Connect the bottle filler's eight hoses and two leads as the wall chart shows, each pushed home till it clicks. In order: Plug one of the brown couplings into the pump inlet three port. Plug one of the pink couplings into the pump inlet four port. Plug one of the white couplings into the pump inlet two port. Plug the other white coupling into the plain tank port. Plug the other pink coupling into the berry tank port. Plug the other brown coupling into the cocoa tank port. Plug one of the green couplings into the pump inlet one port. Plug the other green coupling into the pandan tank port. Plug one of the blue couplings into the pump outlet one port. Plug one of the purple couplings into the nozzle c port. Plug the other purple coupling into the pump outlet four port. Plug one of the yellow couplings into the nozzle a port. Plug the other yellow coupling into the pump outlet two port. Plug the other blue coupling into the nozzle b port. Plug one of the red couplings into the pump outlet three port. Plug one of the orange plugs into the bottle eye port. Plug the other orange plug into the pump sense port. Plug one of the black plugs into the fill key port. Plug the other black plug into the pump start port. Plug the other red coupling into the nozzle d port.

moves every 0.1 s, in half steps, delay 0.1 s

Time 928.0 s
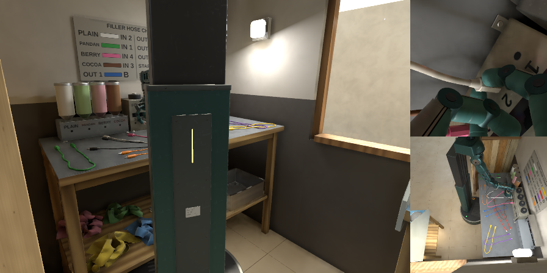C515 R419565564469591529447459574021t500529606i511507649m487507649e454492503

R477494523514500491500
R481494523504500502500
R487496518502498506500
R494496510
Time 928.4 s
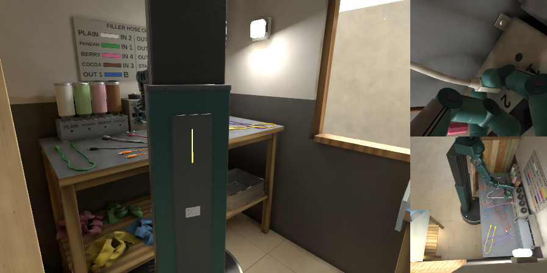C515 R418565564476591533445459572021t500529606i511507649m487507649e453492502

R496498504
R500500500
hold
hold
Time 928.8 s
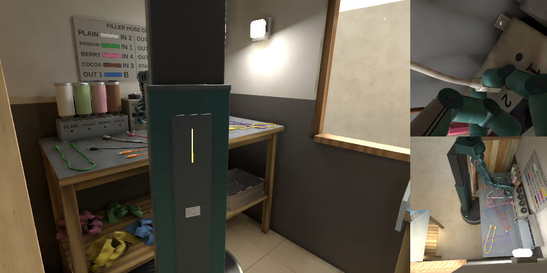C515 R419565564474590534445457571022t500529606i512507649m487508650e455494500

Ri495497496m505497496
Ri511506498m489507498
Ri511506498
Ri511506497m489506497
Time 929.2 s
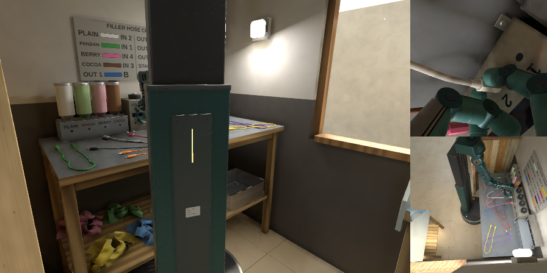C515 R419565564474590534445457571025t500529606i514508648m485509649e455494500

Ri507504502m495503502
Ri501500504m501500504
Ri497498505m504498505
Ri496498503
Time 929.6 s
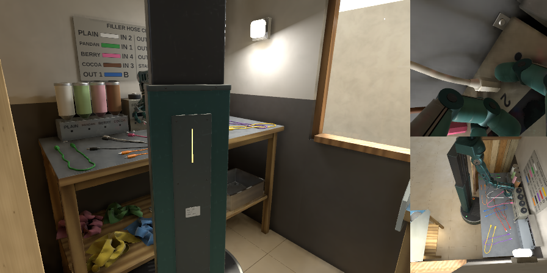C515 R418565564474590534445457571040t500529606i524514649m475514649e455494500

hold
Rt500500501i499499501
hold
hold
R503478484508498508500
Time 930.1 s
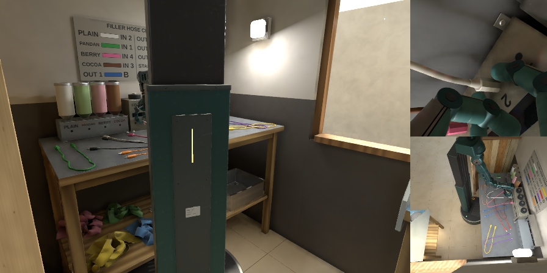C515 R419565564474590534445457571035t500529607i521512652m479512652e455494500

R503456466515496515500
R484448441517488515500
R457452424514478513500
R437466414510472508500
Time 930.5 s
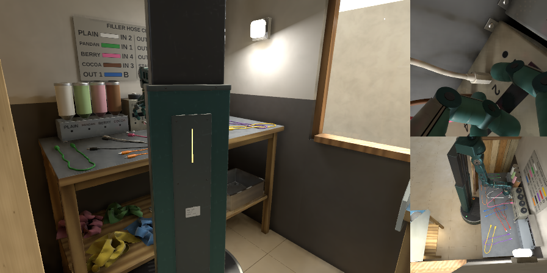C515 R417557557465585541445447565034t500529607i521512652m479512652e460498488

R429480411506470504500
R429498411500470500500
R431512413494470496500
R431526417490472488500
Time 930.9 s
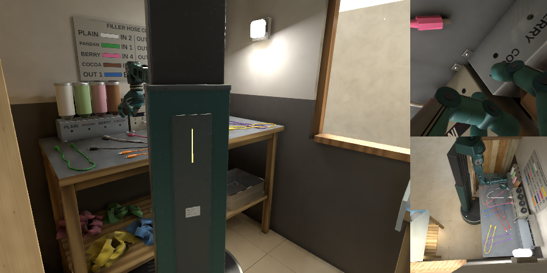C515 R403553538455582536435442549034t500529607i521512652m479512652e463500478

R437538426489474482500
R450538440489478482500
R466530459491486486500
R483516479494492492500
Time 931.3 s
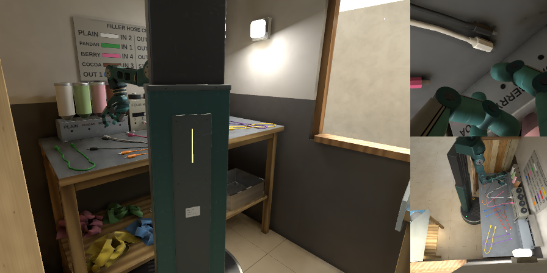C515 R390560522459589521420454539034t500529607i521512652m479512652e454498480

hold
hold
hold
R516514501498502502500
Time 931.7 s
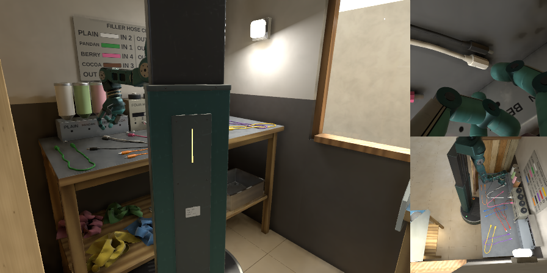C515 R387562519462591518417458537034t500529607i521512652m479512652e451498481

R530530499
R538540499500504500500
R536540499
R522536501
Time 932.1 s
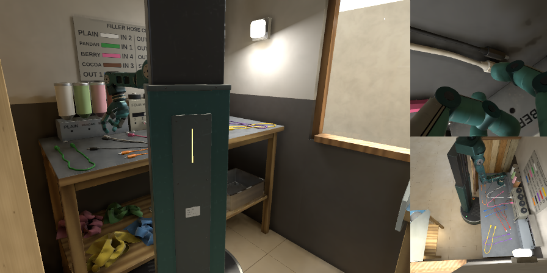C515 R393567519462591518418458539034t500529607i521512652m479512652e455499480

R504530502
R488518506
R480506507
R476500509
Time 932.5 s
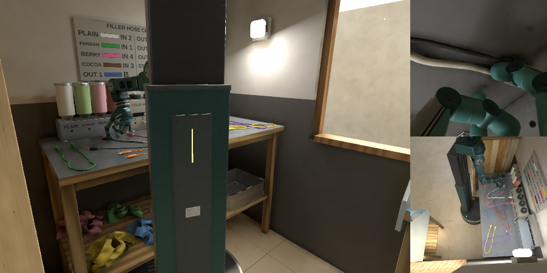C515 R395574519462591518418458540034t500529607i520512652m479512652e455499480

R476500509
R478500511
R478500509
R482496497
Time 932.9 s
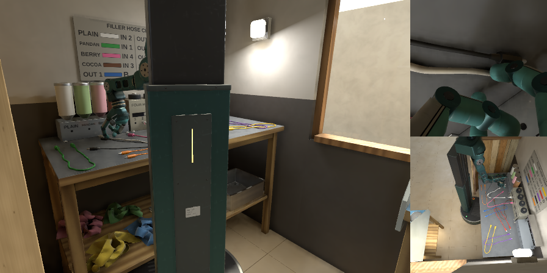C515 R390574521462591518418458539034t500529607i520511652m479512652e450497483

R488488490
R492468494
R494452502
R494450508
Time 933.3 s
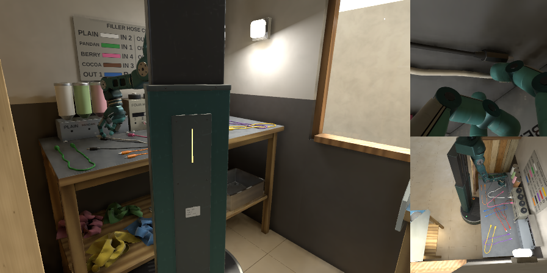C515 R386570521462591518418458539034t500529607i520512652m479512652e449497483

R494458510
R494476506
hold
hold
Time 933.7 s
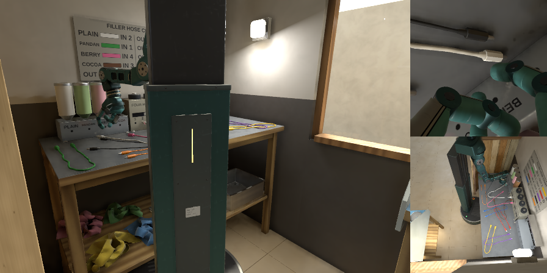C515 R385562522462591518419458540034t500529607i520512652m479512652e449497484

hold
R484500501500488500500
R466500505500476500500
R460498505500474500500
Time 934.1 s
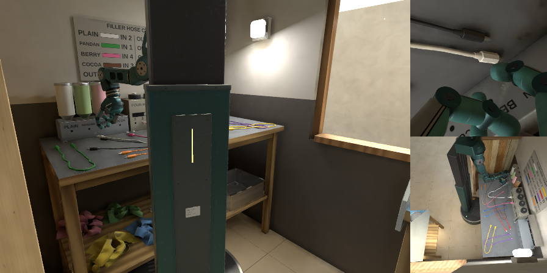C515 R383562522461591516416458534034t500529607i520512652m479512652e447496484

R468500505500478500500
R482500501500488500500
R494498500
hold
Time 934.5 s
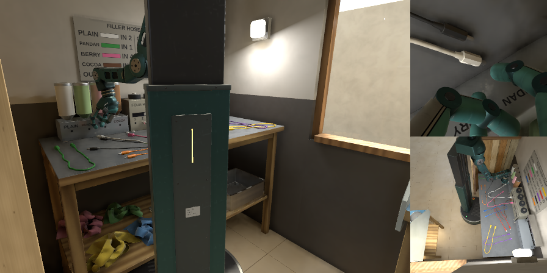C515 R377562523459591510412458523034t500529607i520512652m479512652e441494487

hold
R506518500
R510536498
R512542496
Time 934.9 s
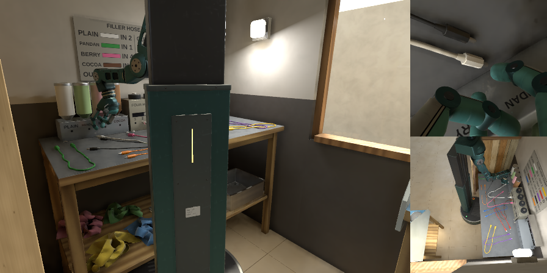C515 R378564523459591511412458524034t500529607i520512652m479512652e442494487

R510540498
R506536500
R502528500
R500516500
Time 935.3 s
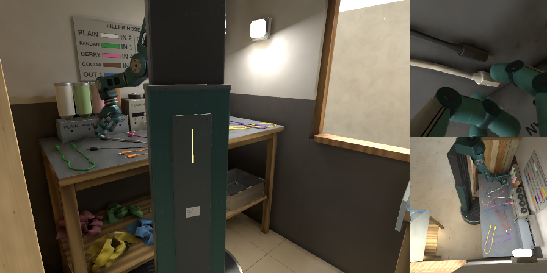C515 R379572522459591511413458524034t500529607i520512652m479512652e442493487

R500504500
hold
hold
Ri491495500m509495500
Ri478487488m521488489
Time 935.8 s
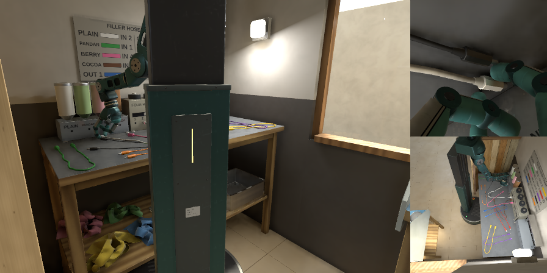C515 R379574522459591511413458524034t500529607i520512652m479512652e441493488

Ri477487486m523487487
Ri478487484m522487484
Ri478487484m522487484
hold
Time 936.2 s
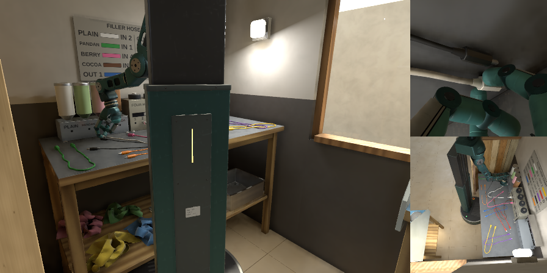C515 R379574522459591511413458524022t500529607i512507650m487507650e441493488

hold
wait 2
R500474500500500502500
R498446498502500506500
R494430488504502510500
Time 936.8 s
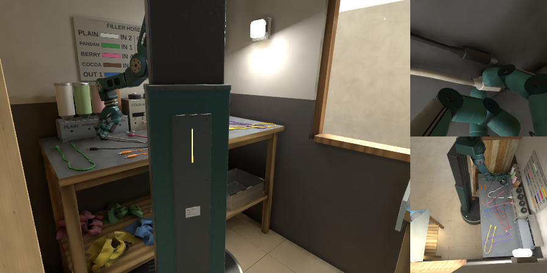C515 R379572522459590511413457524022t500529607i512507650m487507650e442494487

R485424473505506516500
R468430449505510520500
R453446426505516520500
R439476414504520510500
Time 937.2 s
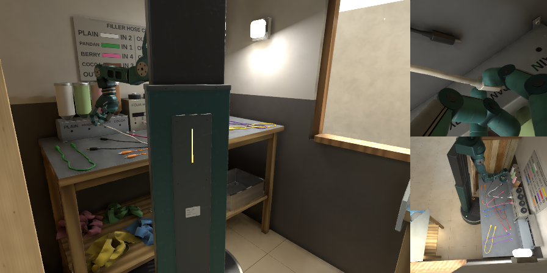C515 R375556517450585516419447525022t500529607i512507650m487507650e449497481

R435504414498522498500
R439526432488528490500
R450536458482536487500
R466530491482542493500
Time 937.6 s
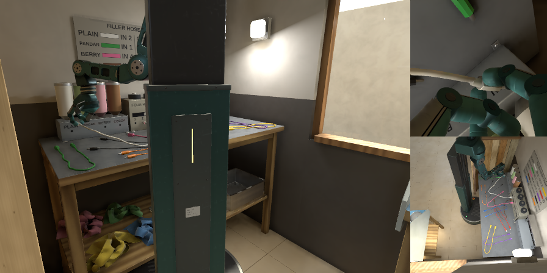C515 R362555499453585524425447540022t500529607i512507650m487507650e441495477

R481520513484542501500
R489514522488538506500
R491510520490532506500
R494506512494520504500
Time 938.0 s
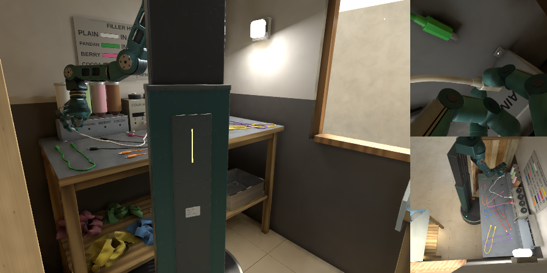C515 R357561500462588527441454566022t500529607i512507650m487507650e432491480

R498502504
hold
hold
hold
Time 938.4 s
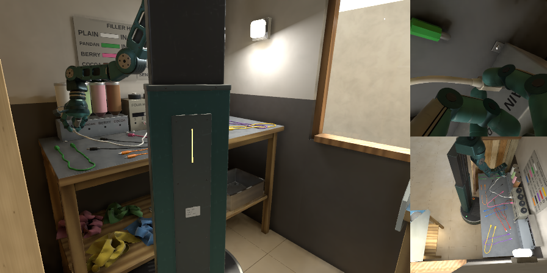C515 R356562501463588528448455573022t500529607i512507650m487507650e431490481

R500500500
R496506504498502498500
R492510510496504496500
R492512512494504496500
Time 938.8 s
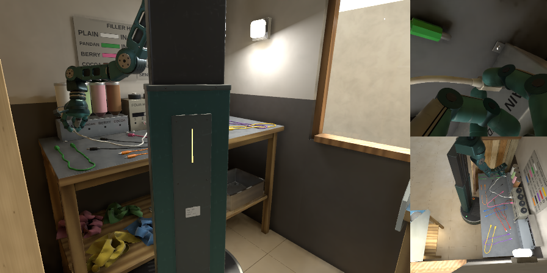C515 R356562502463589528448456573022t500529607i512507650m487507650e430489481

R492512510494504496500
R494506508
R494500508
R496498506
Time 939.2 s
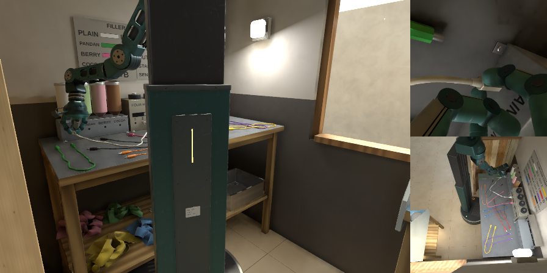C515 R354564504467591526449460576022t500529607i512507650m487507650e425486484

R496500506
R496500506
R494500506498500502500
R496500506494500508500
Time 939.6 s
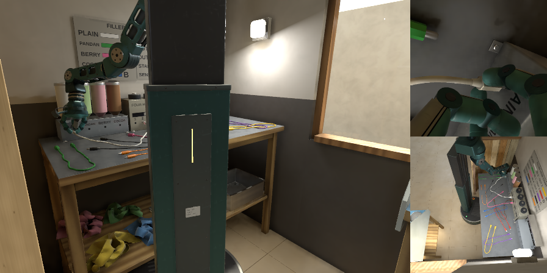C515 R353564505467591526449460576022t500529607i512507650m487507650e423485485

R498500508490500512500
R498500506498500502500
R496498506508500492500
R494498504508500490500
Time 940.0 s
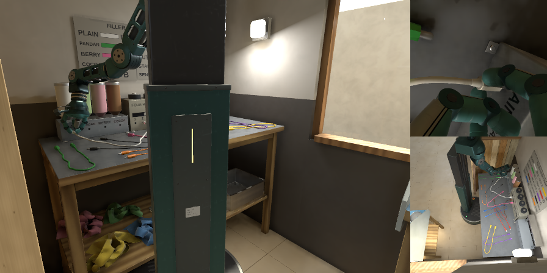C515 R353564506463590522450461577022t500529607i512507650m487507650e424485486

hold
hold
hold
R494500512494502510500
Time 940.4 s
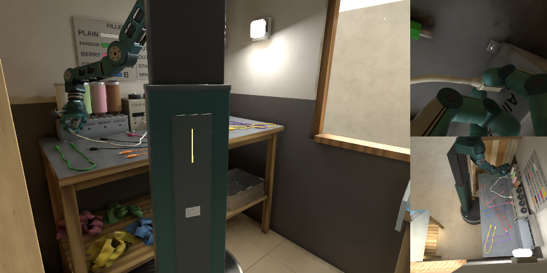C515 R352564506467591525448460576022t500529607i512507650m487507650e422483486

R487500520489502516500
R483498521498500504500
R481498519510500488500
R477496521519502483500
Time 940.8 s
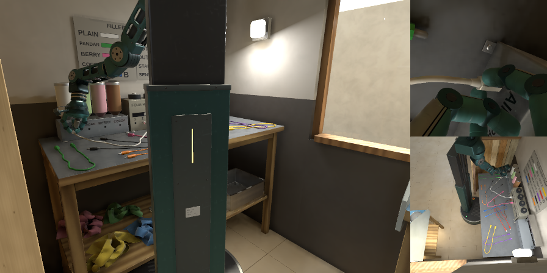C515 R352564507463590521450461577022t500529607i512507650m487507650e422483487

R475496523517502485500t500500499
R481496521504500498500
R485496523491500514500
R487498524485502523500
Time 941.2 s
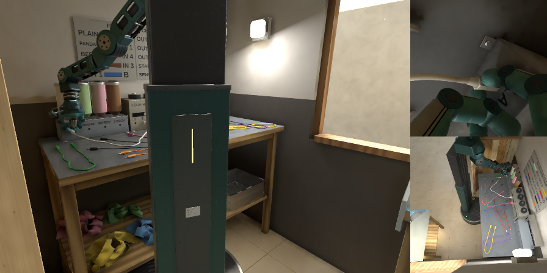C515 R350564508472592528446461574021t500529606i511507649m487507649e412475488

R485498523487502522500
R483498521502502502500
R481498517517502487500
hold
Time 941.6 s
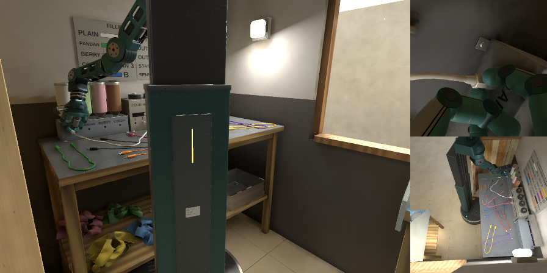C515 R350564509464591521450462578021t500529606i512507650m488507649e417479490

R487500516504500502500
R496500510500500506500
R502502502
R506502496
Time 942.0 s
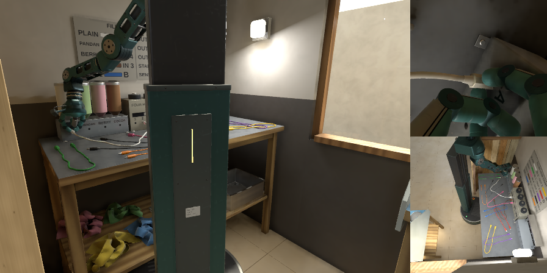C515 R350564509467591525448460576021t500529606i512507650m488507649e416478489

R508504492
R510504492
R510504492
R508504492
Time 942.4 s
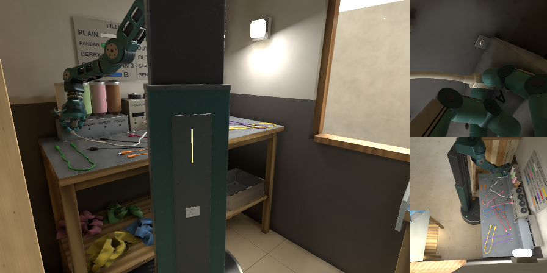C515 R350564509466590526449459576021t500529606i512507650m488507649e419481487

hold
Ri495497495m505497495
Ri511506498m489506498
hold
R504500496498500500500i511506497m489506497
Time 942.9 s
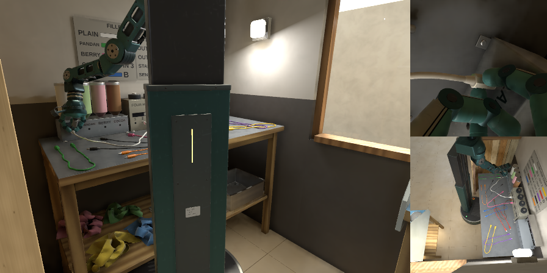C515 R350564509467591526449459576022t500529606i513507648m487507647e419481487

Ri507504502m493504502
Ri501501504m499501504
Rt500500501i498499505m503498505
R500500502i497498503m504498504
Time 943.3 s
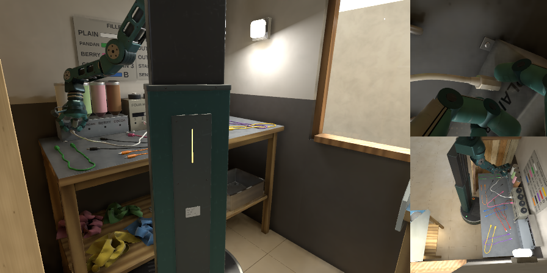C515 R351564508467591525449460576040t500529606i524514649m476514648e420481487

hold
R500500500
hold
hold
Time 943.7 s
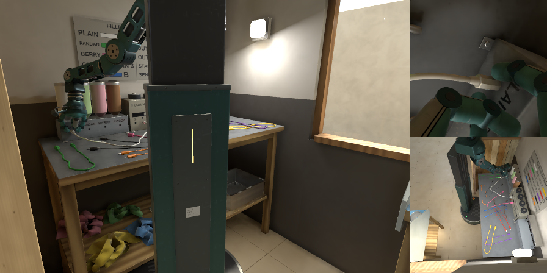C515 R351564508467591525449460576035t500529607i521512652m479512652e419481487

R514480491516496497500
R533462485528492495500
R560462494526480501500
R584468507518468505500
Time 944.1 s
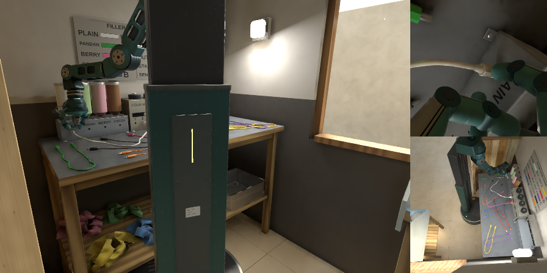C515 R355559507466588535445452568035t500529607i521512652m479512652e425486482

R603474518512458506500
R613478526510450506500
R619484530508448506500
R619488528504446506500
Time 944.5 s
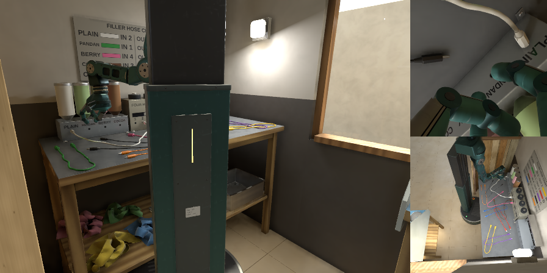C515 R377553511451583528429444542035t500529607i521512652m479512652e450498477

R619492528502446504500
R617496528502446502500
R615500530502446500500
R617502532502446498500
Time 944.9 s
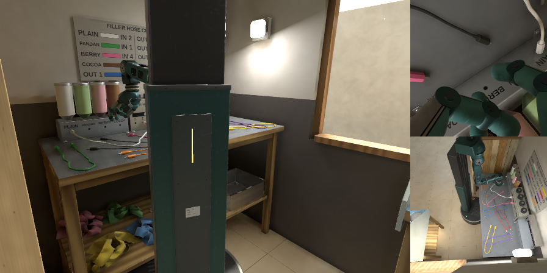C515 R402552516441581507420441511035t500529607i521512652m479512652e469501471

R615506530502446496500
R613512530502446492500
R611518528504446488500
R609522528507446486500
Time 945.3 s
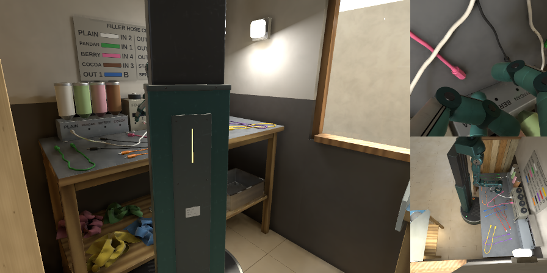C515 R427553522446582484421443477035t500529607i521512652m479512652e472501467

R607526528507448486500
R603530528509448484500
R589528523511456484500
R565522516508468488500
